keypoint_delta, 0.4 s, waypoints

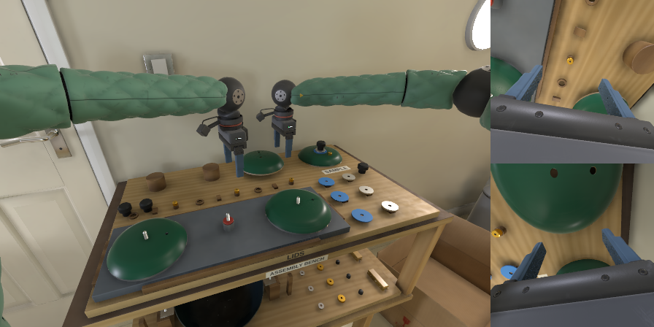R 127 366 791, 0 100 0, -28 0 96, 90. L -49 326 598, 0 100 -1, -38 1 92, 90. Base. Camera 455, -2 47 88, 100 4 0

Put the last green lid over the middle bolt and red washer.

R500500500 L506524620510499504492500498
